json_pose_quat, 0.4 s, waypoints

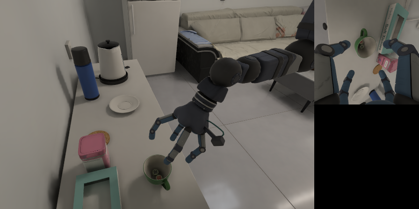R 169 -393 128, 24 -48 -84, -34 -86 39, 107, tips 0 -61 146, 62 0 146, 0 62 146, -62 0 146. Base. Camera 474 -435 522, -79 0 -61, -1 100 1
{"arm": {"position": [0.169, -0.393, 0.128], "rotation": [0.229, 0.950, -0.140, 0.159], "gripper": 0.107, "thumb": [0.000, -0.061, 0.146], "index": [0.062, 0.000, 0.146], "middle": [0.000, 0.062, 0.146], "ring": [-0.062, 0.000, 0.146]}, "base": [0.000, 0.000, 0.000]}

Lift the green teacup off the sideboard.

{"arm": {"position": [0.192, -0.432, 0.055], "rotation": [0.183, 0.964, -0.141, 0.132], "thumb": [0.000, -0.060, 0.146], "index": [0.061, 0.000, 0.147], "middle": [0.000, 0.061, 0.147], "ring": [-0.061, 0.000, 0.147]}}
